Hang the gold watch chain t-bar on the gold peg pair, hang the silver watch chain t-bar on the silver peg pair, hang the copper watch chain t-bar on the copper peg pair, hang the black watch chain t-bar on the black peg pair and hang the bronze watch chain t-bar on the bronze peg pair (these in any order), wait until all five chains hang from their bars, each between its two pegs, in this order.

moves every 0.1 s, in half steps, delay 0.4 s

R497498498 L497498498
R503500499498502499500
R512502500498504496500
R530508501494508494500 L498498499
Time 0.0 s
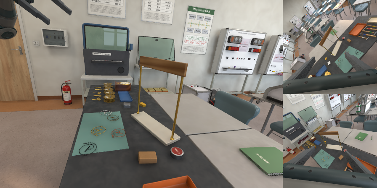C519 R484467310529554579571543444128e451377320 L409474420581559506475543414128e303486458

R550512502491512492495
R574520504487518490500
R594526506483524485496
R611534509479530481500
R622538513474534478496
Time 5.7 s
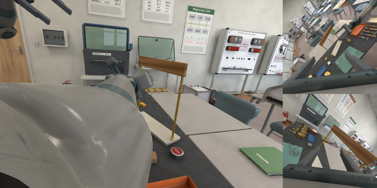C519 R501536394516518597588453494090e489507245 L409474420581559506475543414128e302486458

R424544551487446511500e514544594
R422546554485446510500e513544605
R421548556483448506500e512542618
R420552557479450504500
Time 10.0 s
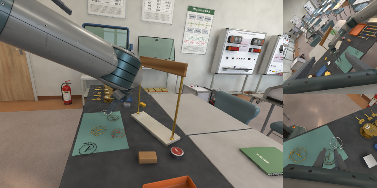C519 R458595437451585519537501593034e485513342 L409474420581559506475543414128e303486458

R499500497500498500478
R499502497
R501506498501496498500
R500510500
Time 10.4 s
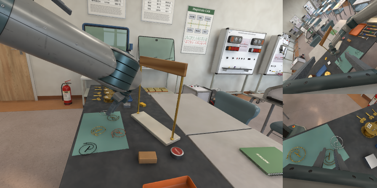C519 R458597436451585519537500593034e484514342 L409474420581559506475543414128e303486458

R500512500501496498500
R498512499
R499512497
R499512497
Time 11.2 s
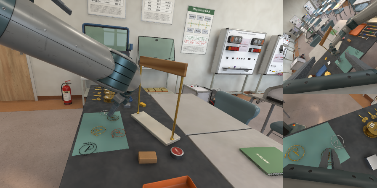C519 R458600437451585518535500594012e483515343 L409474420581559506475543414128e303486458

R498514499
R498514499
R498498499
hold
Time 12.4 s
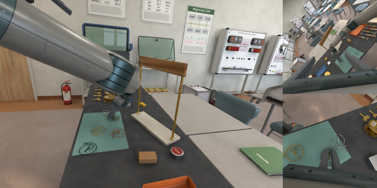C519 R458603437451586518535500594012e482517344 L409474420581559506475543414128e303486458

hold
hold
R499496497
R499492497
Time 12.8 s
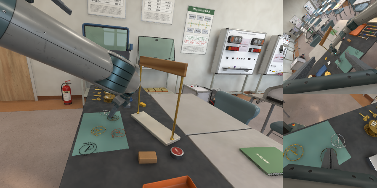C519 R458603437451585518535500594003e482517344 L409474420581559506475543414128e303486458

R498482499
R498470499
R500454500503502499500
R503440499503504499500
R503422502505506499500
R503408502505508499500
R504390505505510499500e537448476
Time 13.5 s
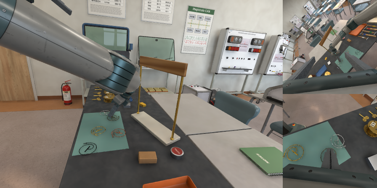C519 R458601437451585518535500594003e482516344 L409474420581559506475543414128e303486458

R506376506505512499500
R509362508506516497500
R511352509509518496500
R514346513509518496500
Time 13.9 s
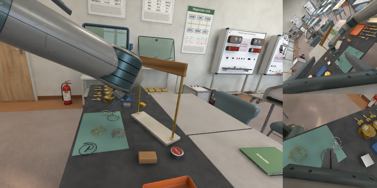C519 R459591437453586521537498593003e487512340 L409474420581559506475543414128e303486458

R515346514509520496500e531430483
R521348519510520494500e526428487
R527350525510520494500e521426496
R533354531510520494500
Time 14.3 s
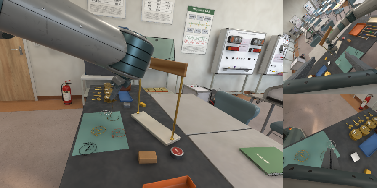C519 R461571438456586528544493589003e494502335 L409474420581559506475543414128e303486458

R540358535510520494500
R547364542511520493500
R556370547511522493500
R566380553510522492500
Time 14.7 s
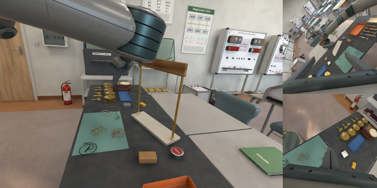C519 R464548441462585537553488584003e498491332 L409474420581559506475543414128e303486458

R577392559510522492500
R585410564510522492500
R594424564508522491500e481452549
R601440561508520491500
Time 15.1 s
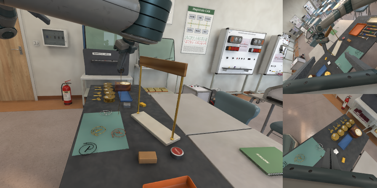C519 R471527447469584545561481577003e500482333 L409474420581559506475543414128e303486458

R604454552508520491500
R606472537507518492500
R604486519506518494500
R603500498502516497500
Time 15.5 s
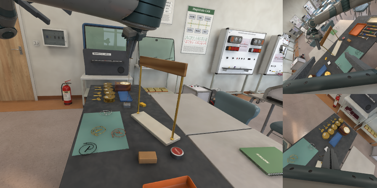C519 R484513457478583552569476569003e498474338 L409474420581559506475543414128e303486458

R600510480500512500500
R590518460499510502500
R582522446498508503500
R569522434495506504500
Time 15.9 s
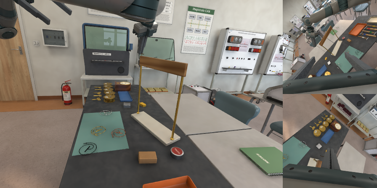C519 R500507464486582556574471561003e496470343 L409474420581559506475543414128e303486458

R557520427494504506500e518504462
R545518427494502506500
R534516430494500506500
R524512442494500506500
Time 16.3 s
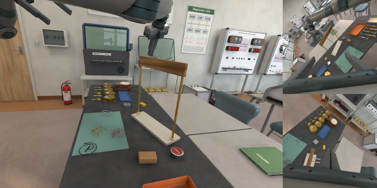C519 R515510460489582556578472556003e497471341 L409474420581559506475543414128e303486458

R517508455
R509506468497500505500
R505502480
hold
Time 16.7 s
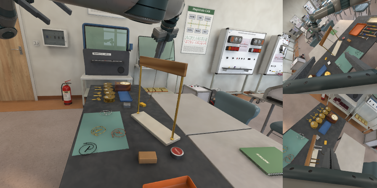C519 R523513449487583555579476556003e500472334 L409474420581559506475543414128e303486458

hold
R498498496
hold
hold
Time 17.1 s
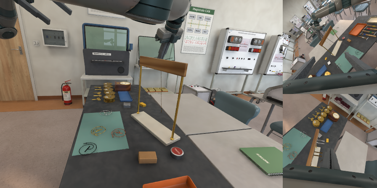C519 R526514443485584553580479556003e502473330 L409474420581559506475543414128e303486458

hold
hold
hold
R496496500
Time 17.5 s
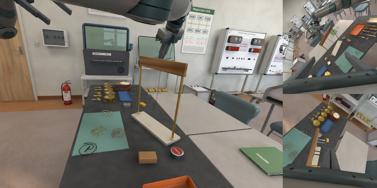C519 R526515443484584553580479556003e502473330 L409474420581559506475543414128e303486458

R494496499
hold
hold
hold
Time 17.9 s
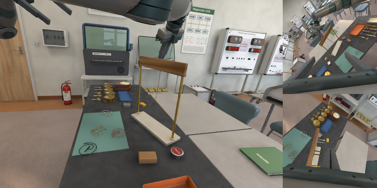C519 R526515443484584553580479556003e502473330 L409474420581559506475543414128e303486458

hold
hold
hold
hold
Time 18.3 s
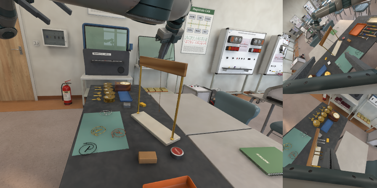C519 R526515443485584553580479556003e502473330 L409474420581559506475543414128e303486458

hold
hold
hold
hold
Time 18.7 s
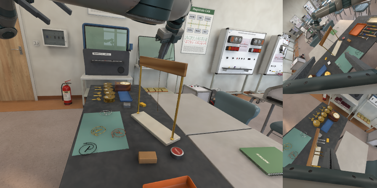C519 R526515443484584553580479556003e502473330 L409474420581559506475543414128e303486458

hold
hold
hold
hold
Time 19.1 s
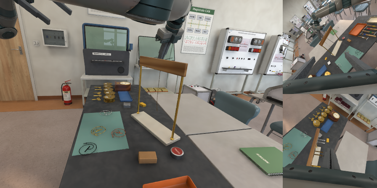C519 R526515443484584553580479556003e502473330 L409474420581559506475543414128e303486458

hold
hold
hold
hold
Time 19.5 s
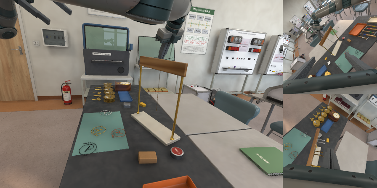C519 R526515443484584553580479556003e502473330 L409474420581559506475543414128e303486458

hold
hold
R494498499
R489498496498500503500
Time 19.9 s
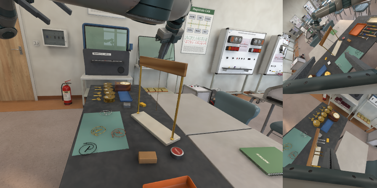C519 R526515443484584553580479556003e502473330 L409474420581559506475543414128e303486458

R483500493494500506500
R477500489492500509500
R471502486490500513500
R467504481488500516500
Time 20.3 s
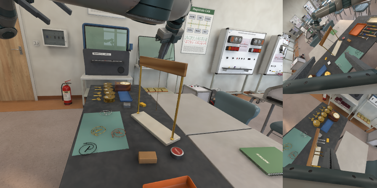C519 R526515443484584553580479556003e502473330 L409474420581559506475543414128e303486458

R464504479487500518500
R466506478487500518500
R469506482489500515500
R476506486491500511500
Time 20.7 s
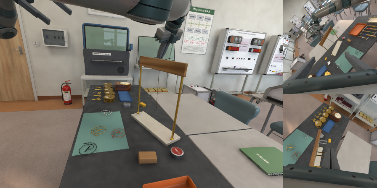C519 R523515442481584550581484557003e501473331 L409474420581559506475543414128e303486458

R481506489
hold
R492502493499500502500
hold
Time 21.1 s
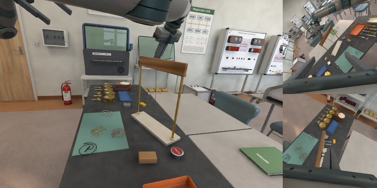C519 R519516439473585545582496557003e501473332 L409474420581559506475543414128e303486458

R495498497
hold
hold
hold
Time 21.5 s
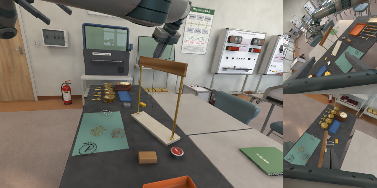C519 R517517438471586543582499557003e501473332 L409474420581559506475543414128e303486458

hold
hold
hold
hold
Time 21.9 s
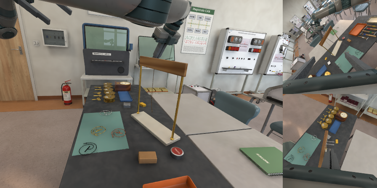C519 R517518437471586543582500557003e501474332 L409474420581559506475543414128e303486458

hold
hold
hold
hold
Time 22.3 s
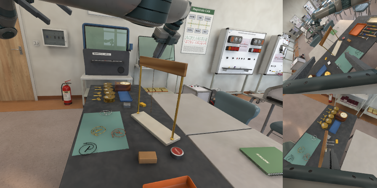C519 R517518437471586543582500557003e501474332 L409474420581559506475543414128e303486458

hold
hold
hold
hold
